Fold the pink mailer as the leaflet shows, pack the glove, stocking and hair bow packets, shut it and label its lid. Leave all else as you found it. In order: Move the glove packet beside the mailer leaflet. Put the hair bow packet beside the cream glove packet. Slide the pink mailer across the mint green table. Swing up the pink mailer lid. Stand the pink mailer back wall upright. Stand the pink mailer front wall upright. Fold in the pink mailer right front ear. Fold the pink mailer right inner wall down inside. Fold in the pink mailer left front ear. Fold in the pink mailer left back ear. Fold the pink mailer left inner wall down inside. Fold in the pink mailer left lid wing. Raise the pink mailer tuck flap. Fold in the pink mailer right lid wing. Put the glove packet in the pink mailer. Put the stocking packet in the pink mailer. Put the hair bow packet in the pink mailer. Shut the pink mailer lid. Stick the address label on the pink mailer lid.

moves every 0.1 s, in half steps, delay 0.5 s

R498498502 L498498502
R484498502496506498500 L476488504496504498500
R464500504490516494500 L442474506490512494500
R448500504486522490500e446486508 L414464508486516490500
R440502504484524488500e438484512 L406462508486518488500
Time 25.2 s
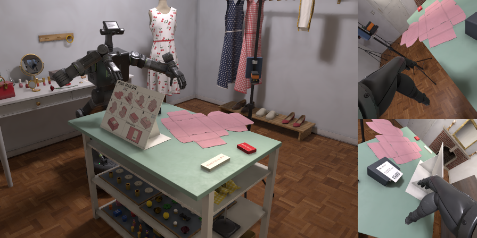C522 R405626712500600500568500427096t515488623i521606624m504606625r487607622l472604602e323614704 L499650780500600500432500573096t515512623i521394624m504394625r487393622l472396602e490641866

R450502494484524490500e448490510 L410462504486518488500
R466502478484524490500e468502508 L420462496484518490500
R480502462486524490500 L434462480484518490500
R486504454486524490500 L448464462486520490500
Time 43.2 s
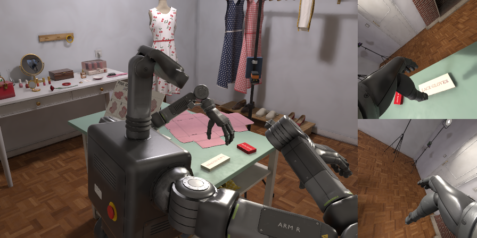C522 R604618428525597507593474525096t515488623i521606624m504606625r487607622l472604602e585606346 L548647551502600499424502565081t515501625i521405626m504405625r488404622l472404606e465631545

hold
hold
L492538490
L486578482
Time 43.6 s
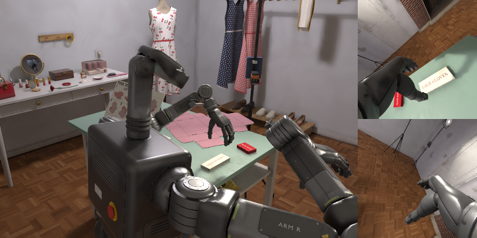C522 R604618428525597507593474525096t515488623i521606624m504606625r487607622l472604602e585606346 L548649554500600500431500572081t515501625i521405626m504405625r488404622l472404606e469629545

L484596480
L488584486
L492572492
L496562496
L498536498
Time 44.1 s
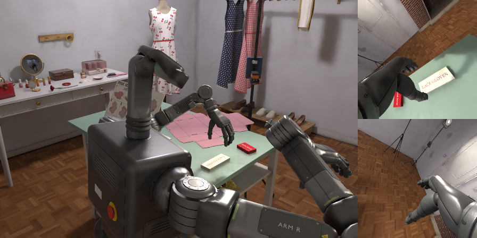C522 R604618428525597507593474525096t515488623i521606624m504606625r487607622l472604602e585606346 L548651553500600500431500572081t515501625i521405626m504405625r488404622l472404606e468631545

hold
hold
hold
hold
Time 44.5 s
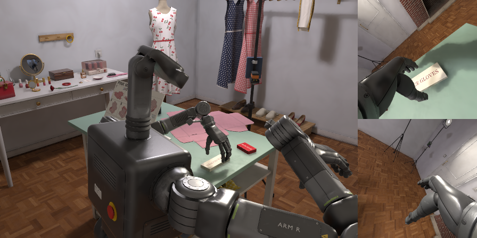C522 R604618428525597507593474525096t515488623i521606624m504606625r487607622l472604602e585606346 L546670550500600500431500572081t515501625i521405626m504405625r488404622l472404606e463640542

Lt500498500i500502500m500503500r500503500l500511503
Lt500493500i500507500m500509500r500508500l500517503
Lt500489500i500511500m500512500r500512500l501518502
Lt500489500i500511500m500512500r500512500l501512500
Lt500490500i500510500m500512500r500512500l500505500
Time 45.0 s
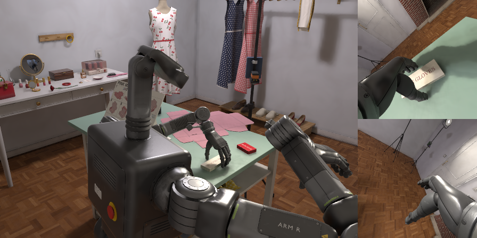C522 R604618428525597507593474525096t515488623i521606624m504606625r487607622l472604602e585606346 L545675550500600500431500572081t515501625i521405626m504405625r488404622l472404606e462642541

Lt500490500i500511500m500512500r500512500l500502500
Lt499500500i500507500m500501500r500505500l500497500
Lt500496499i500500499r500501500
Lt500489499i500500499m500499499r500501500
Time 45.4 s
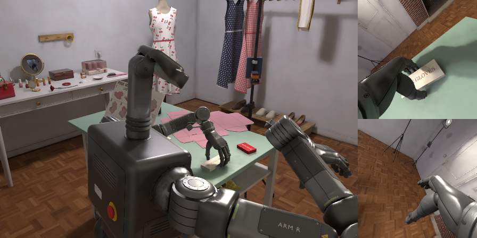C522 R604618428525597507593474525096t515488623i521606624m504606625r487607622l472604602e585606346 L545675550500600500431500572063t515493625i521414626m504415625r488414622l473423609e462642541

Lt500485498i500502499m500502499r500501500
Lt500488499i500504500
Lt499486498i500508499m500506499l500503500
Li500509499
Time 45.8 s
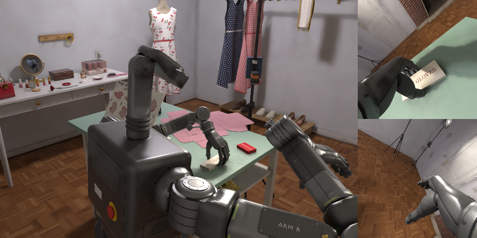C522 R604618428525597507593474525096t515488623i521606624m504606625r487607622l472604602e585606346 L545674550500600500431500572052t515490625i521423626m504423626r487424622l473424609e462642541

hold
Li500507499
hold
hold
L498468500
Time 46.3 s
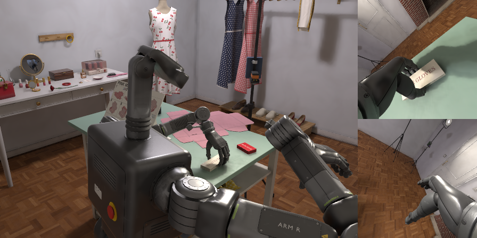C522 R604618428525597507593474525096t515488623i521606624m504606625r487607622l472604602e585606346 L545675550500600500431500572050t516486624i521421625m504422625r487423622l473424609e462642541

L494442500500498500500
L474436500500490500500
L448454498500480500500
L420474498500472500500
L402486500500466500500e374492507
L392492500498462500500
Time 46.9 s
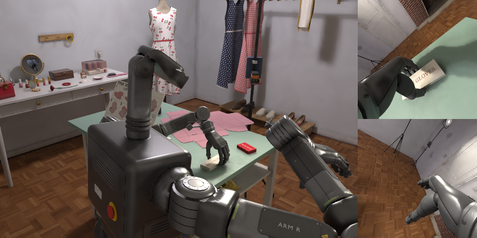C522 R604618428525597507593474525096t515488623i521606624m504606625r487607622l472604602e585606346 L545673550500600500431500572050t515487624i521422625m504422625r487423622l473426609e462641541

L394494500498462500500
L402494500498464500500
L406494500500466500500
L422494498500472500500e392400484
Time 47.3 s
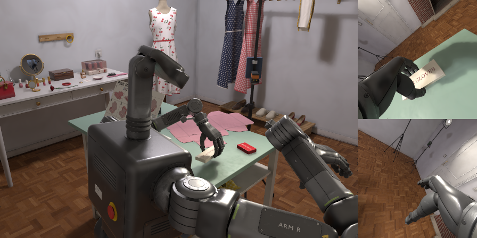C522 R604618428525597507593474525096t515488623i521606624m504606625r487607622l472604602e585606346 L536663550500600500422500563050t515487624i521422625m504422625r487423622l473426609e451639544

L442496496500480502500e420374490
L456498496498484502500e448340494
L462498498498486502500e480314492
L456496502500482500500e492324478
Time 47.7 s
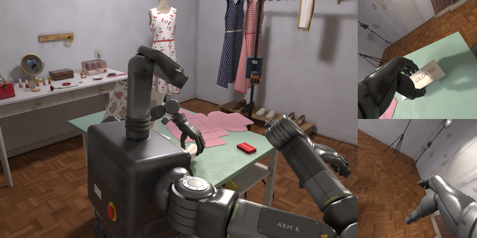C522 R604618428525597507593474525096t515488623i521606624m504606625r487607622l472604602e586607346 L515662551501600500408501540050t515487624i521422625m504422625r487423622l473426609e422633543

L436496500502476500500e486352458
L410492504502466500500e464386438
L396492502500462500500e452408426
L396494502500462500500
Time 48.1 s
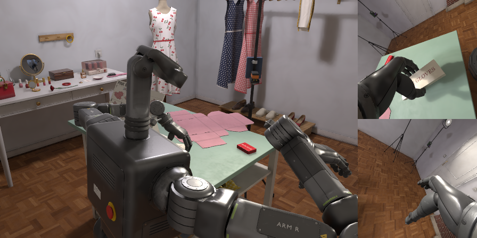C522 R603618428525597507593474525096t515488623i521606624m504606625r487607622l472604602e585607346 L502662550500600500403500525050t515487624i521422625m504422625r487423622l473426609e405608541

L400498508500462500500i500507500r501503499
L404498518500462502500
L410500532498466502500
L418500548498468502500
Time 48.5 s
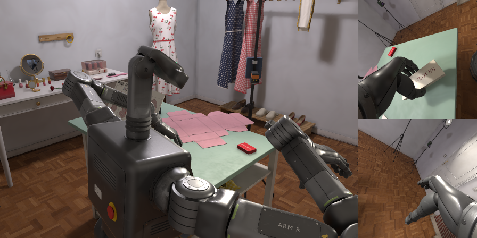C522 R604618428525597507593474525096t515488623i521606624m504606625r487607622l472604602e586607346 L489661551500600500400500508050t515487624i521422625m504422625r487423622l473426609e401576533

L424502562500470500500
L426504572500470502500e484510486
L428504576500470502500e492510496
L428504576500470502500e490516498
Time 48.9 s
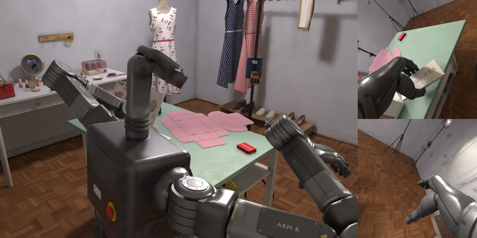C522 R603618428525597507593474525096t515488623i521606624m504606625r487607622l472604602e585607346 L469660552501600501402501481050t515487624i521422626m504422625r488423622l473426609e391566518

L428502574500470500500e486524498
L428502574500470500500e490524504
L430508574500470502500
L438518568502472502500
